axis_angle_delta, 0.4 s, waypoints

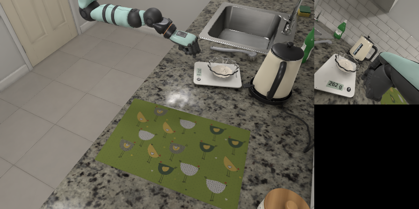R 432 35 140, 37 3 -93, 93 7 37, 0, tips 21 44 81, 20 47 124, 5 44 75, -11 40 66, -27 38 60. Base. Camera 685 -783 738, -32 60 -73, 89 46 -1

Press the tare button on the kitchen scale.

position: -0.5 0.0 1.0; rotation: 0.85 -0.50 0.16 0.3; thumb: 0.1 -0.1 -0.1; index: 0.0 0.0 0.0; middle: 0.0 0.0 0.0; ring: 0.0 0.0 0.0; little: 0.0 0.0 0.1
base: 0.0 0.0 0.0
